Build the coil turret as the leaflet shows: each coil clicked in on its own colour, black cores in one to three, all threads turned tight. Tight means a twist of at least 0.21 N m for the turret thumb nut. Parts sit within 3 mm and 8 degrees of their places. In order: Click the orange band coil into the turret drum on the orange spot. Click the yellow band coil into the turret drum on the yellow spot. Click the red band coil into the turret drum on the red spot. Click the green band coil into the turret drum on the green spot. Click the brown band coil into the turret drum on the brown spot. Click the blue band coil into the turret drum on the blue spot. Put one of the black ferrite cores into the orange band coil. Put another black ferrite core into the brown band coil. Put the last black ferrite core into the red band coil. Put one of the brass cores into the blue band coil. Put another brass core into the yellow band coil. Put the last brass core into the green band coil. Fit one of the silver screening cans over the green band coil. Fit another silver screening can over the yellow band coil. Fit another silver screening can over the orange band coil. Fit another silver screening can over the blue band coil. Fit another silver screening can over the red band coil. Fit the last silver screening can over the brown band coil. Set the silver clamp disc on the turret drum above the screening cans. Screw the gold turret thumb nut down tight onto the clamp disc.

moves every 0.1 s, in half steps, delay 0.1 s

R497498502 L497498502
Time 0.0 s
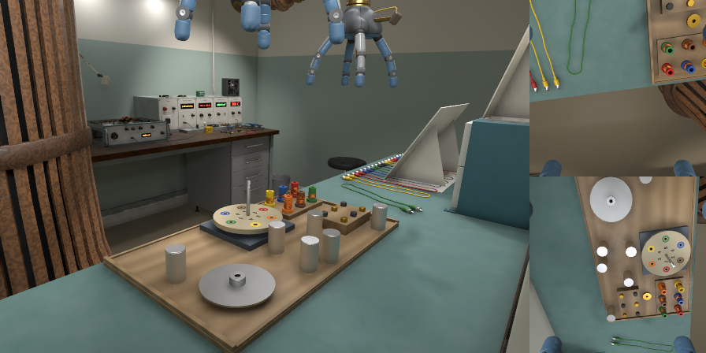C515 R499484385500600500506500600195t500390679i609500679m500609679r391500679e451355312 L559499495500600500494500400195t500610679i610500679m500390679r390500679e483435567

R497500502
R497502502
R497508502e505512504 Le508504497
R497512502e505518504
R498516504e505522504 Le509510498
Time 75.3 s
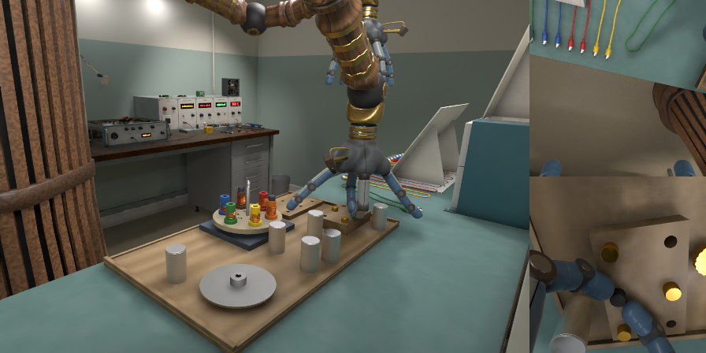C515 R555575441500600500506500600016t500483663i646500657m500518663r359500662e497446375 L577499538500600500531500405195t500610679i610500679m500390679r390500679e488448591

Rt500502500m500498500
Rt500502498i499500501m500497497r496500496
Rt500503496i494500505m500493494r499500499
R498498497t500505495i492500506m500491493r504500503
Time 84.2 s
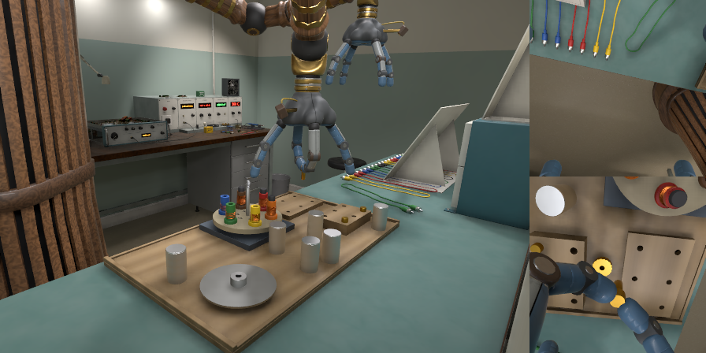C515 R523551451501600500478501597010t500485662i616500677m500514662r384500677e497425365 L577499538500600500531500405195t500610679i610500679m500390679r390500679e488447591

R410488479500466503500e492482481
R412492472500466503500e490484477
R414494468500466503500e489486476
R415498462500468500500e486490473
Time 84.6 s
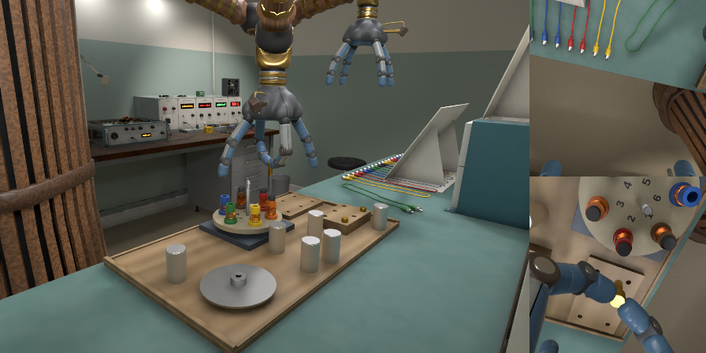C515 R503548446501600500453500588010t500485662i616500677m500514662r385500677e495420359 L577499538500600500531500405195t500610679i610500679m500390679r390500679e488447591

R417504458500468500500e486490473
R428506457500470503500
R441512460500476503500
R461516472498486501500
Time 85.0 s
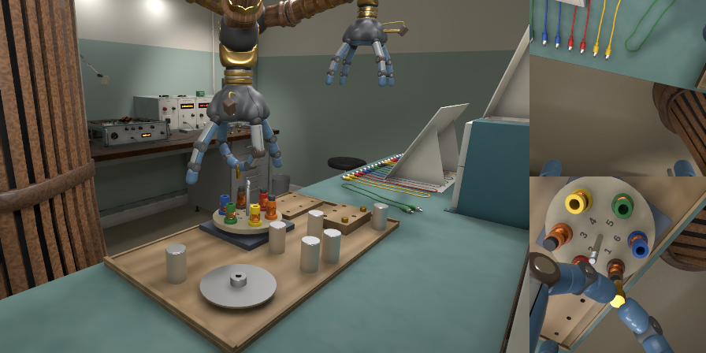C515 R486548438501600500433500574010t500485662i616500677m500514662r385500677e492418353 L577499538500600500531500405195t500610679i610500679m500390679r390500679e488447591

R478514484498492501500
R491508495
hold
hold
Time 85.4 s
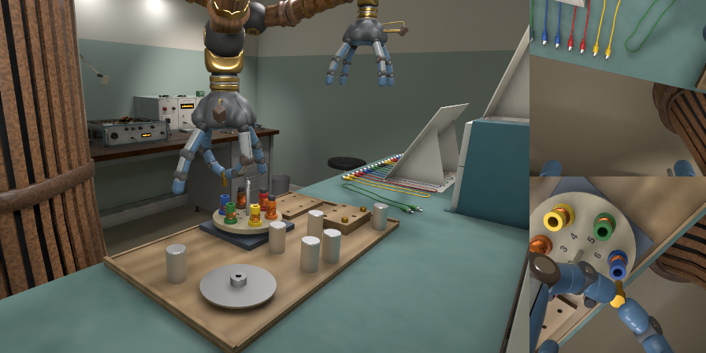C515 R481551434500600500427500569010t500485662i616500677m500514662r385500677e491419351 L577499538500600500531500405195t500610679i610500679m500390679r390500679e488447591

hold
R499508498
R500518497
R500524497
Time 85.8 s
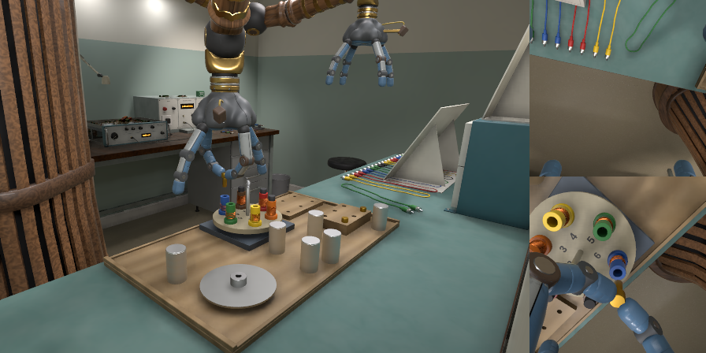C515 R481552434500600500428500569010t500485662i616500677m500514662r385500677e491420351 L577499538500600500531500405195t500610679i610500679m500390679r390500679e488447591

R499524498
R497524500
R497524500
R494522499
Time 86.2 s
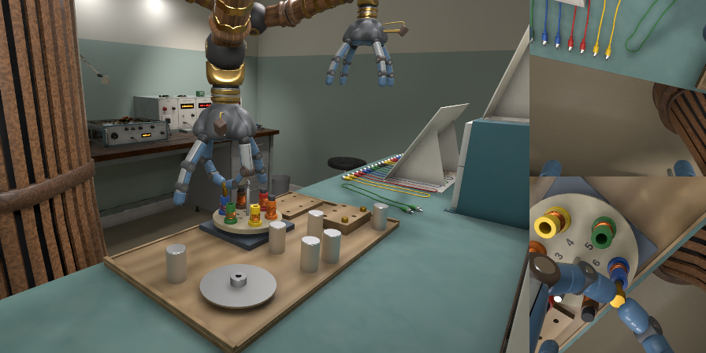C515 R481558434500600500428500569010t500485662i616500677m500514662r385500677e491425352 L577499538500600500531500405195t500610679i610500679m500390679r390500679e488447591

R494518499
R497510500
hold
hold
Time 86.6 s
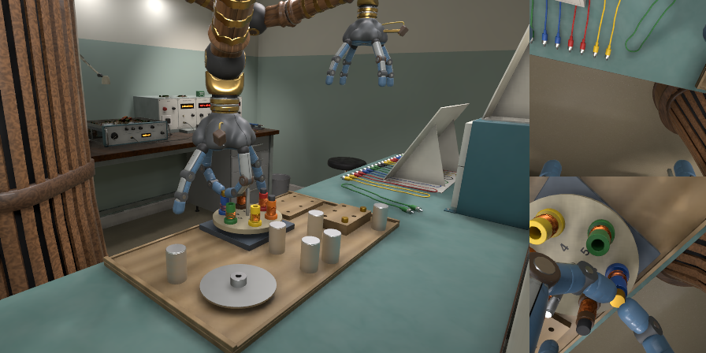C515 R481562434500600500428500569010t500485662i616500677m500514662r385500677e491428352 L577499538500600500531500405195t500610679i610500679m500390679r390500679e488447591

Rt500504497m500494497
R499496498t500501499m500498499e491512489
R499492498t500499500m500501500e486516478
R496486498t500499500e487510480
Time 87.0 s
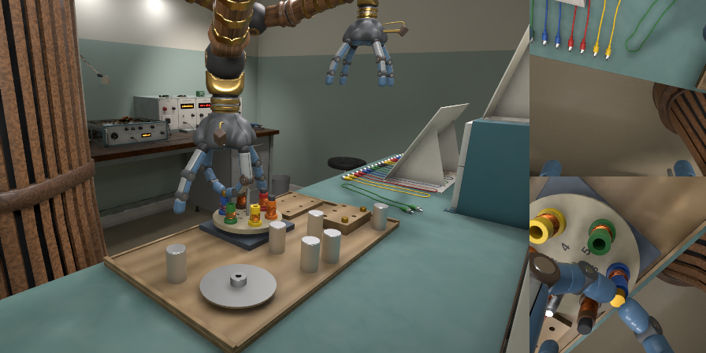C515 R481561434500600500428500569011t500484663i616500677m500515663r385500677e490429351 L577499538500600500531500405195t500610679i610500679m500390679r390500679e488447591

R498474497t500498499m500502499
R502460496t500498499m500502499
R514442492t500494500i507500497m500506500r493500496
R529432485t500489501i518500490m500512501r483500491
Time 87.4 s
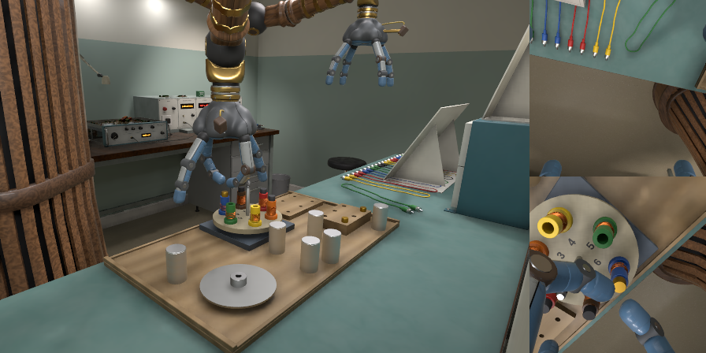C515 R482555433500600500428500569015t500482662i616500676m500517662r385500677e488428348 L577499538500600500531500405195t500610679i610500679m500390679r390500679e488447591

R551442478i518500490r479500488
R572464472i516500490m500508500r484500490e493444488 Le505500494
R587488472i512500492r487500490e499468498
R598506477i510500493r489500491e504488505
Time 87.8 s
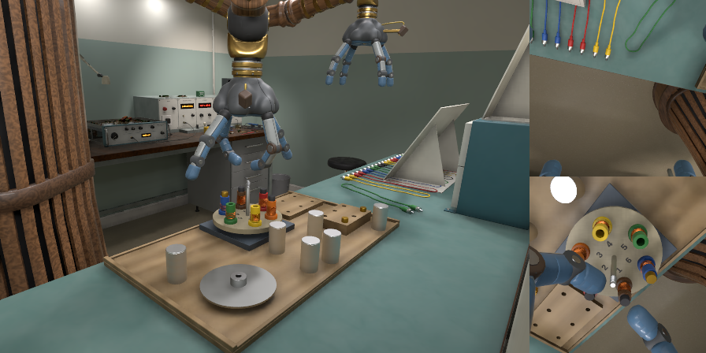C515 R495544428500600500428500569036t500472663i635500666m500528663r364500666e487414344 L577499538500600500531500405195t500610679i610500679m500390679r390500679e488447591

R600522482i509500493e510510513
R599532491e516526523
R596540499500500497500e520538532
R593542506r499500499e522542538
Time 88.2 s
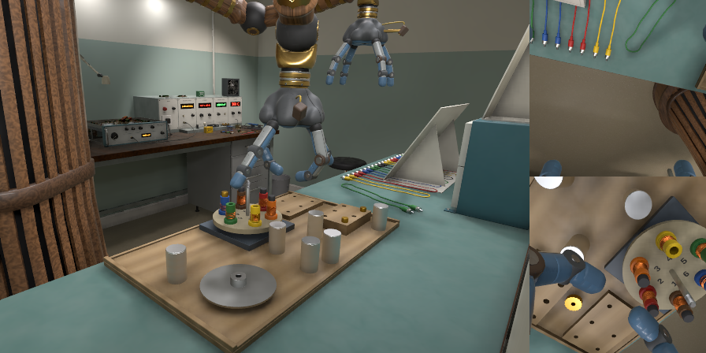C515 R518550426499600500427499569038t500471663i645500658m500529663r355500658e488415347 L577499538500600500531500405195t500610679i610500679m500390679r390500679e488447591

R591544513e525552549
R586546516e524554550
R579544520e522556554
R566540522e519552554
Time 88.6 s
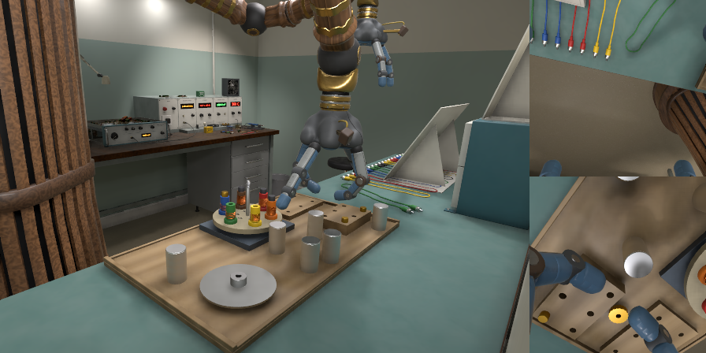C515 R538560429499600500428499569038t500471663i645500658m500529663r354500658e493425356 L577499538500600500531500405195t500610679i610500679m500390679r390500679e488448591

R544530517
R521520511
R506508505
R498502501
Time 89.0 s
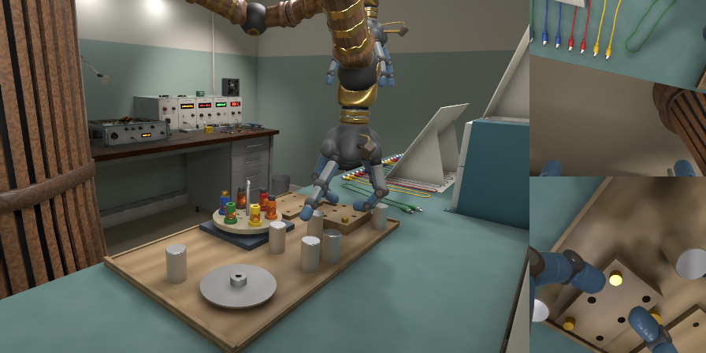C515 R547566432499600500428500569038t500471663i645500658m500529663r354500658e496433365 L577499538500600500531500405195t500610679i610500679m500390679r390500679e488448591

hold
hold
R499520498t500503500m500498500
R500538497t500505500m500495500
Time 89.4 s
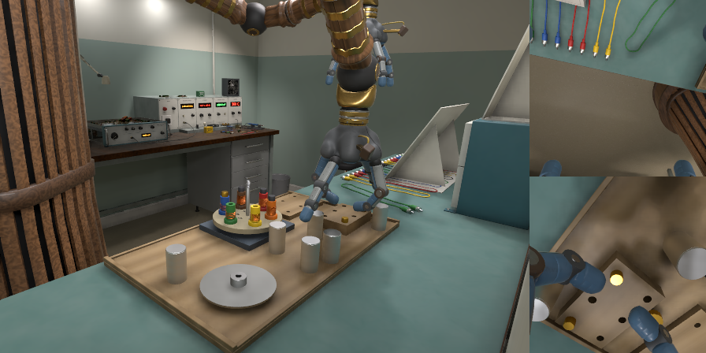C515 R547566432500600500428500569038t500471663i646500658m500529663r354500658e496433365 L577499538500600500531500405195t500610679i610500679m500390679r390500679e488448591

R498540497t500505500
R498528497t500505500m500495500e502524519
R498514497t500505500m500495500
R497504500t500505500m500495500
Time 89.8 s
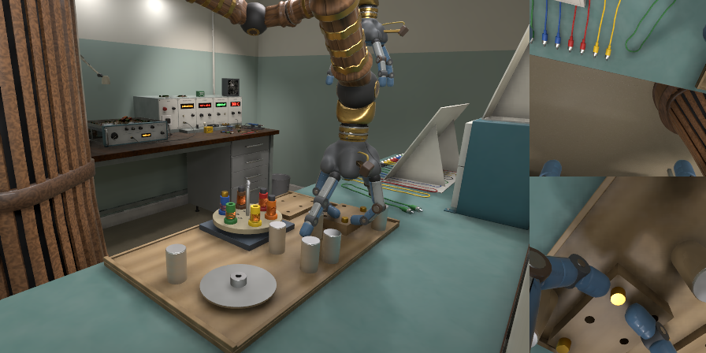C515 R548574432500600500428500569026t500477663i646500658m500523663r354500658e496439367 L577499538500600500531500405195t500610679i610500679m500390679r390500679e488447591

Rt500505500m500495500
Rt500505500m500495500
Rt500505500m500495500
Rt500505500m500495500
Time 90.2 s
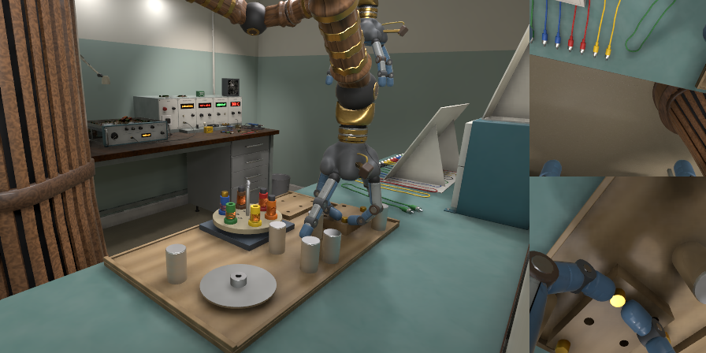C515 R547575432500600500428500569014t500484663i646500658m500518663r354500658e496439368 L577499538500600500531500405195t500610679i610500679m500390679r390500679e488447591

Rt500501500m500499500
Rt500502498i499500501m500496497r502500501
Rt500504496i493500506m500493494r508500506
R496494498t500506495m500491493
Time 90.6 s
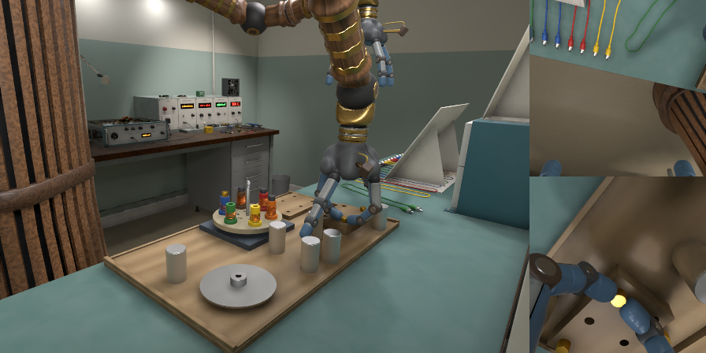C515 R547575432500600500428500569011t500485663i645500658m500516663r356500659e496439368 L577499538500600500531500405195t500610679i610500679m500390679r390500679e488447591

R497486500i492500506r508500506
R499480498i492500506r508500506
R496476498i492500506r508500505
R496472498i492500505r508500505
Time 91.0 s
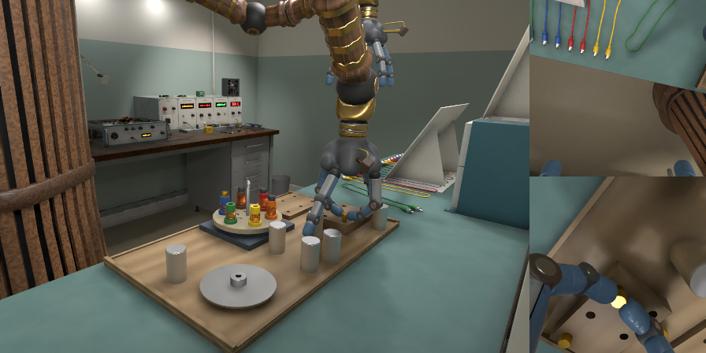C515 R548572432500600500428500569010t500486662i637500665m500515662r364500665e496437367 L577499538500600500531500405195t500610679i610500679m500390679r390500679e488447591

R498470497i492500505r508500505
R490462497i492500505r507500504e502478493
R478454494i492500505r506500504e499466483
R456448489i492500505r506500504e493460472
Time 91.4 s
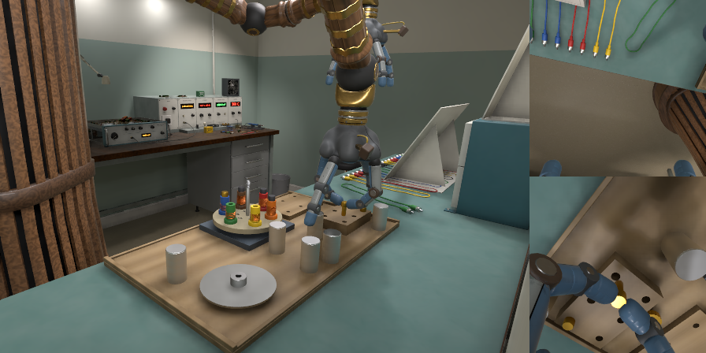C515 R546564432501600500428500569010t500486662i626500672m500515662r374500671e496433364 L577499538500600500531500405195t500610679i610500679m500390679r390500679e488447591

R434446480i494500503r506500503e485454458
R419454477i497500501r507500504e482460458
R410464476r506500503e480468458
R408472476i498500501e478472459
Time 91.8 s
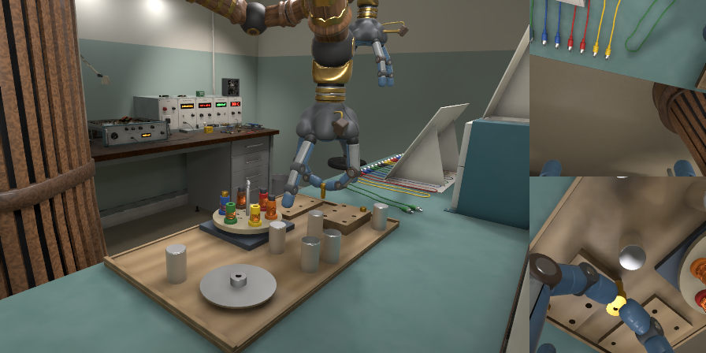C515 R532554428501600500428501569010t500486662i619500676m500515662r381500675e493421355 L577499538500600500531500405195t500610679i610500679m500390679r390500679e488447591

R406478474i497500501e478476462
R405482475e478480462
R406488477e477490464
R416496480e478498469
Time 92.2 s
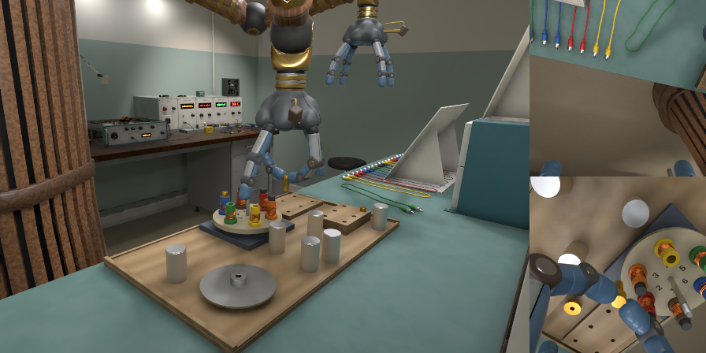C515 R511549423501600500428501569010t500486662i616500677m500515662r384500677e487414345 L577499538500600500531500405195t500610679i610500679m500390679r390500679e488448591

R430504481e485506481
R453512488
R477512493
R490510497
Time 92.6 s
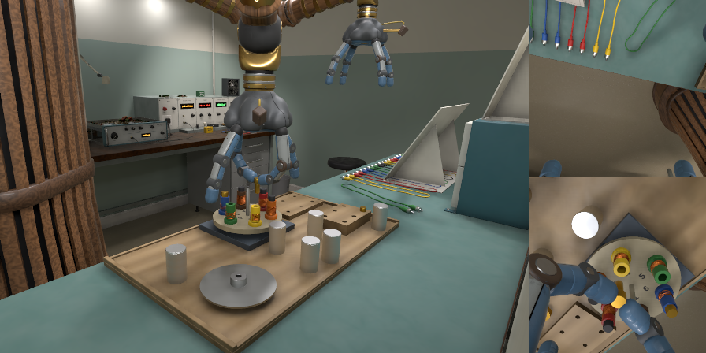C515 R499551420501600500428500569010t500486662i616500677m500515662r384500677e483415339 L577499538500600500531500405195t500610679i610500679m500390679r390500679e488447591

hold
hold
hold
R499508498
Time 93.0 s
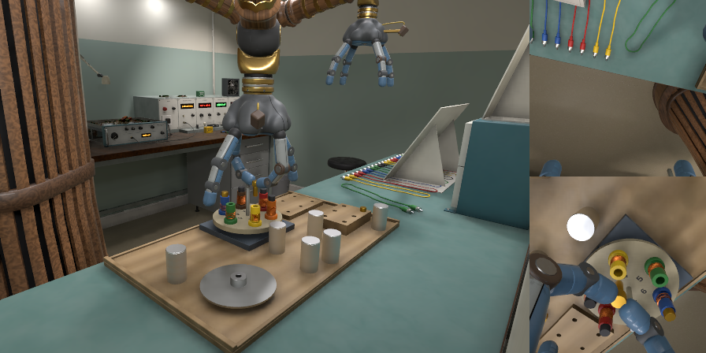C515 R498552419500600500428500569010t500486662i616500677m500515662r384500677e483416339 L577499538500600500531500405195t500610679i610500679m500390679r390500679e488447591

R499518498
R499522498
R499522498
R497524500
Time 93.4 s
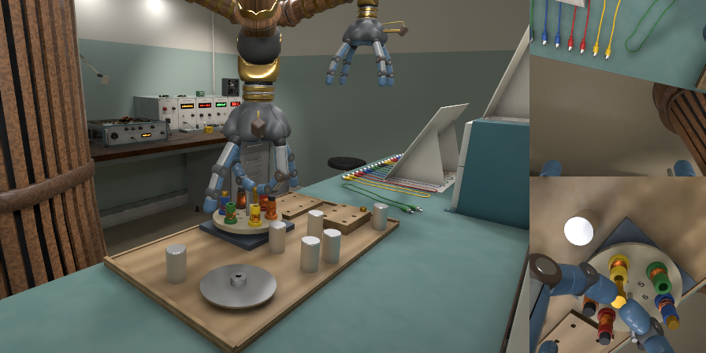C515 R498556419500600500428500569010t500486662i616500677m500515662r384500677e483419340 L577499538500600500531500405195t500610679i610500679m500390679r390500679e488447591

R496526498e494536495
R496522498e488544491
R496518498e487540490
R497510500
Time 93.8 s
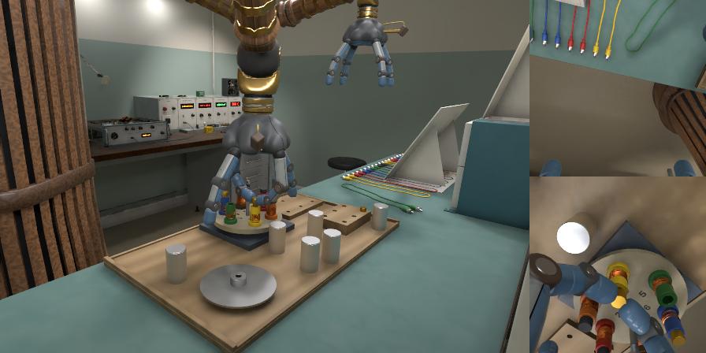C515 R498561419500600500428500569010t500486662i616500677m500515662r384500677e482426339 L577499538500600500531500405195t500610679i610500679m500390679r390500679e488447591

hold
hold
Rt500504497m499494496
R497496500t500501499m500498499
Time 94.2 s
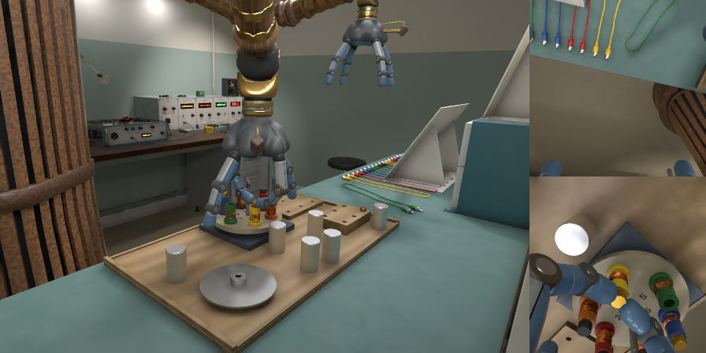C515 R498562419500600500428500569010t500486662i616500677m500515662r384500677e481428338 L577499538500600500531500405195t500610679i610500679m500390679r390500679e488447591

R497492500t500499500m500501500
R497486500t500499500m500501500
R497472500t500498500m500502500
R499456498t500498499m500502499
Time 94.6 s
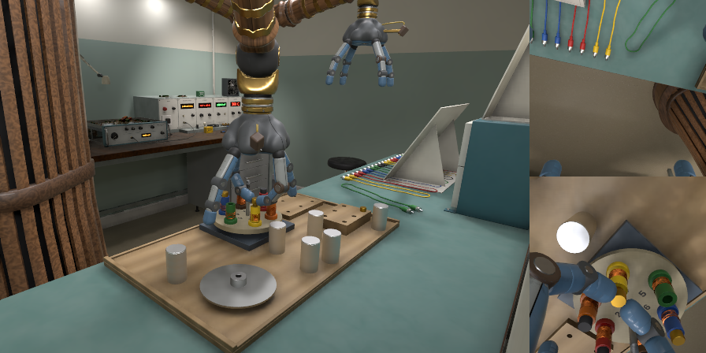C515 R498560419500600500428500569013t500485663i616500677m500517663r384500677e481427337 L577499538500600500531500405195t500610679i610500679m500390679r390500679e488447591

R499434498t500493500i509500496m500506500r492500496
R502414499500502500500t500488500i519500489m500511500r481500490
R510400497500504500500i520500488m500510501r480500488e494424492 Le505498494
R521398494500508500500i516500489r483500488e491418492
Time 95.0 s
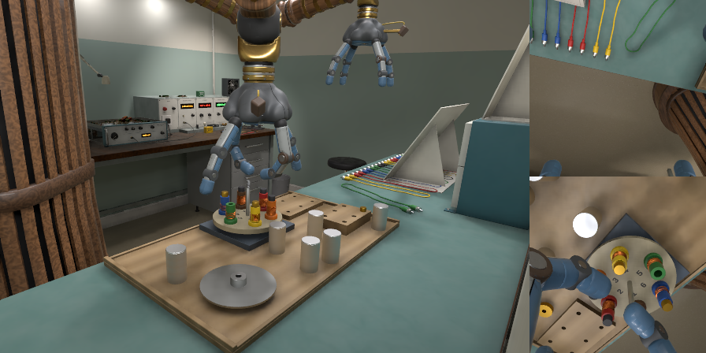C515 R499547419501600500428501569024t500478662i623500673m500522662r377500673e479417335 L577499538500600500531500405195t500610679i610500679m500390679r390500679e488447591

R541414494501516502500i513500491r488500491
R562434495501524502500i509500493r490500492
R582460497498530501500i507500495
R591482503500534500500r498500498e521504524
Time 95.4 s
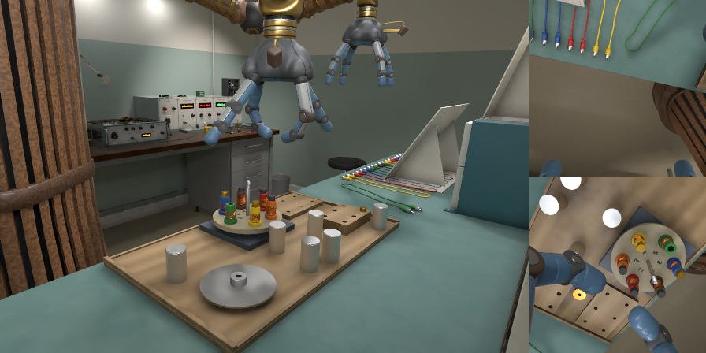C515 R510527418501600500439500579037t500472662i644500660m500529663r356500659e477403333 L577499538500600500531500405195t500610679i610500679m500390679r390500679e488447591

R588498512500536500500i505500496r496500496e531518537
R584506520500538500500i504500496r495500496e536526543
R581512528500538500500i502500498e538532546
R579516533500536497500e539536550
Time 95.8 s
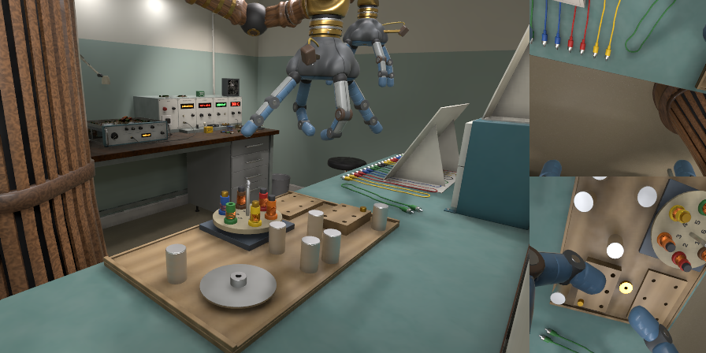C515 R530527421499600500464500593037t500472662i646500658m500529663r356500659e483406340 L577499538500600500531500405195t500610679i610500679m500390679r390500679e488448591

R575522541500536497500r499500499e542540561
R571526546499538498500
R567530554499538498500
R565534561499536496500
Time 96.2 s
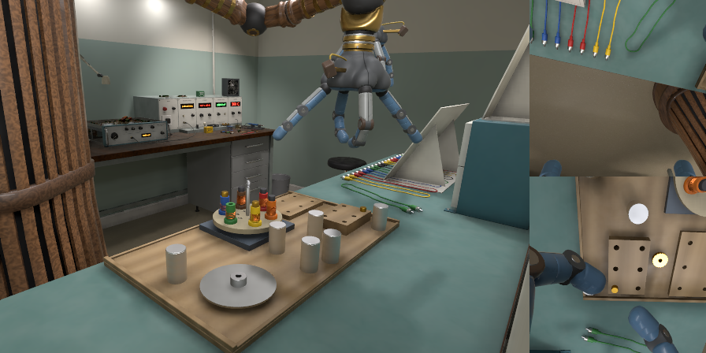C515 R547532431499600500492500600037t500472662i646500658m500529663r354500657e492413353 L577499538500600500531500405195t500610679i610500679m500390679r390500679e488448591

R559544566499534496500e536554586
R549558566500532497500e532558589
R534576557500524497500e522566584
R520588542500516497500e513572571
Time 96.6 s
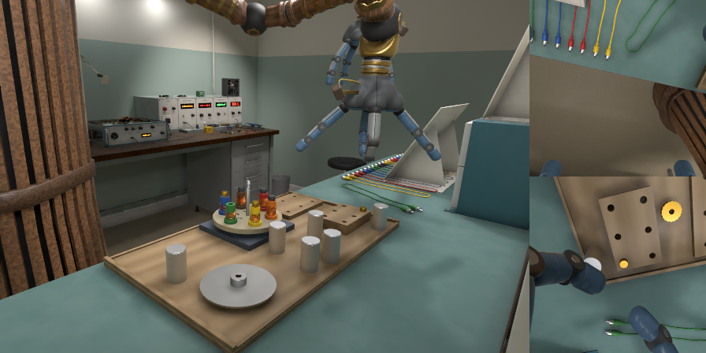C515 R560543445499600500517500598037t500472662i646500658m500529663r354500657e499424371 L577499538500600500531500405195t500610679i610500679m500390679r390500679e488448592

R508590524500510497500e503570556
R501584507e497564538
R497562500e495548526
R496538498
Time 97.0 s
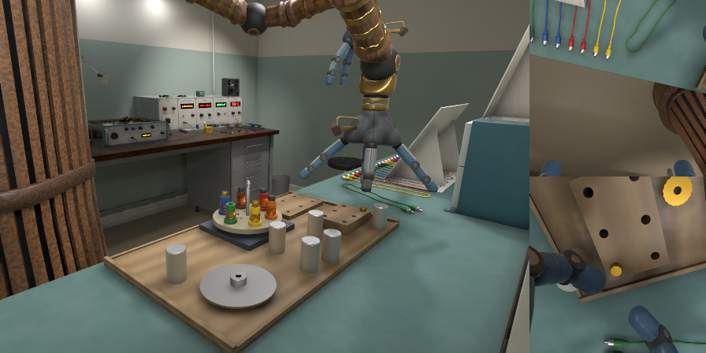C515 R562562450499600499524501597037t500472662i646500658m500529663r354500657e501438383 L577499538500600500531500405195t500610679i610500679m500390679r390500679e488447591

R498514497
hold
hold
hold
